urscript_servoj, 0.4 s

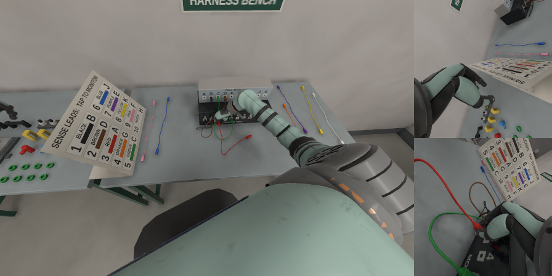R joints 16 42 -10 91 94 -82 -37, 459 -304 59, 15 -6 -99, 39 92 0, 0, tips 12 31 105, 13 50 105, 6 38 52. L joints 66 88 -51 106 112 -69 7, 499 326 353, 17 18 -97, -72 70 0, 15, tips 13 -20 104, 13 -59 105, 5 -36 62. Torso joints 359. Base. Head -26 55. Camera 72 -32 627, 49 -25 -83, -44 -90 1
servoj([0.2801, 0.7395, -0.1770, 1.5955, 1.6378, -1.4318, -0.6410]) # right
rq_move(254) # right
set_thumb([0.012, 0.031, 0.105]) # right
set_index([0.013, 0.050, 0.105]) # right
set_middle([0.006, 0.038, 0.052]) # right
servoj([1.1572, 1.5286, -0.8874, 1.8427, 1.9587, -1.1956, 0.1153]) # left
rq_move(208) # left
set_thumb([0.013, -0.020, 0.104]) # left
set_index([0.013, -0.059, 0.105]) # left
set_middle([0.005, -0.036, 0.062]) # left
set_torso([0.359])
set_base([0.000, 0.000, 0.0000])
set_head([-0.4577, 0.9602])

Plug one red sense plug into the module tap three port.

servoj([0.2888, 0.7347, -0.1802, 1.5771, 1.6363, -1.4312, -0.6499]) # right
rq_move(255) # right
set_thumb([0.013, 0.045, 0.100]) # right
set_index([0.015, 0.036, 0.100]) # right
rq_move(207) # left
set_thumb([0.013, -0.019, 0.105]) # left
set_index([0.013, -0.058, 0.105]) # left
set_middle([0.005, -0.037, 0.062]) # left
